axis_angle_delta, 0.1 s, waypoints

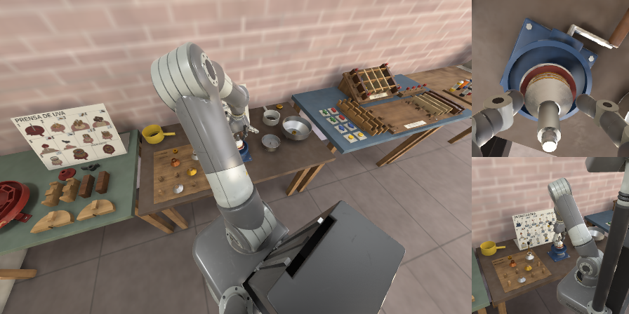R 449 -301 126, 0 -3 -100, 0 -100 3, 59, tips 0 -43 176, 30 121 160, 0 40 178, -30 124 158. Base. Camera -4 108 793, 45 -39 -80, -65 -76 0

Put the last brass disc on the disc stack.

position: 0.0 0.1 2.2; gripper: 6.3; thumb: 0.0 -0.2 0.0; index: 0.0 0.4 -0.3; middle: 0.0 0.1 0.0; ring: 0.0 0.0 -0.1
base: -0.1 0.0 0.0
